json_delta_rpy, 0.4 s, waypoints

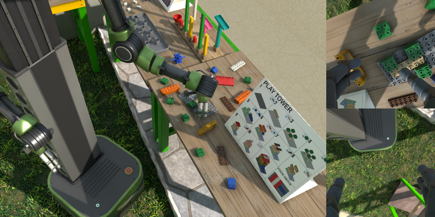R 72 -222 846, 0 0 -100, 100 0 0, 126, tips 0 -75 146, 12 74 147, -12 74 147. L 444 384 838, 2 -1 -100, -60 80 -2, 69, tips 0 44 145, 12 -42 146, -12 -43 146. Base. Camera 823 -417 1942, -37 50 -79, 80 60 0

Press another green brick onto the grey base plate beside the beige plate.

{"right": {"position": {"x": 0.1, "y": 0.1, "z": -0.2}, "index": {"index_x": 0.0, "index_y": -0.1, "index_z": 0.0}, "middle": {"middle_x": 0.0, "middle_y": -0.1, "middle_z": 0.0}}, "left": {"position": {"x": 3.9, "y": -16.7, "z": -20.7}, "rotation": {"roll": 0.6, "pitch": 1.1, "yaw": -22.9}, "grip": 0.56, "thumb": {"thumb_x": 0.0, "thumb_y": 0.3, "thumb_z": 0.0}, "index": {"index_x": 0.0, "index_y": 0.5, "index_z": 0.0}, "middle": {"middle_x": 0.0, "middle_y": -0.7, "middle_z": -0.1}}, "base": {"forward": 0.1, "left": 0.1, "turn_left": 0.0}}
